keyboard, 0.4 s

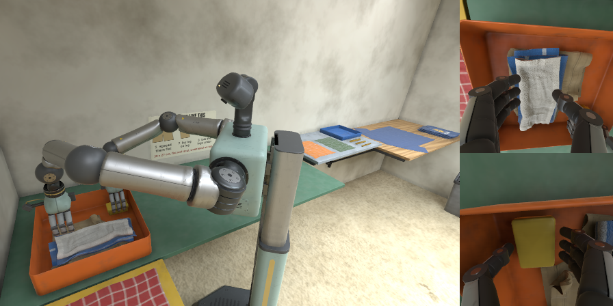R -517 782 1022, 0 100 -1, 54 -1 -84, 76, tips 0 -48 145, 23 46 146, 0 46 146, -23 46 146. L -576 664 729, -5 100 8, -51 -9 86, 53, tips 0 36 145, 23 -35 147, 0 -35 147, -23 -35 147. Base. Camera 830, 3 42 91, 100 -7 0

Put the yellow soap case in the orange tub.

R> d1 r38 z2 thumb 0 -1 0
